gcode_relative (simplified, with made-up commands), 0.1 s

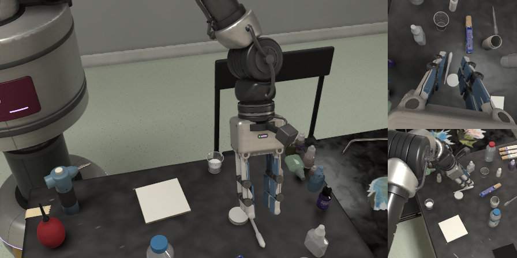R 479 444 740, 46 -6 -88, -6 -100 4, 34. Camera 882 199 1299, -73 22 -65, 28 96 0

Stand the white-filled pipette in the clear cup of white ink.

G91 G1 X2.4 Y0.4 Z-6.7 A0.2 B0.5 C-0.4 S34.0
